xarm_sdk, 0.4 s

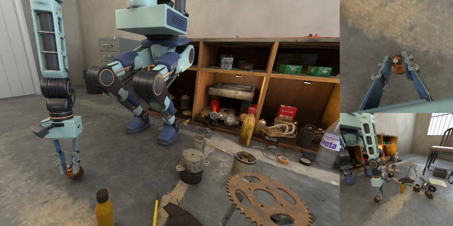R 458 8 90, 7 5 -100, 62 -79 0, 26. Camera 692 529 477, -83 -45 -34, -49 87 5
arm.set_servo_cartesian([458.4, 7.5, 90.4, -180.0, -4.9, 38.1])
arm.set_gripper_position(163)

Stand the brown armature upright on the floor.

arm.set_servo_cartesian([446.4, -4.8, 101.5, -179.7, -5.8, 38.3])
arm.set_gripper_position(148)
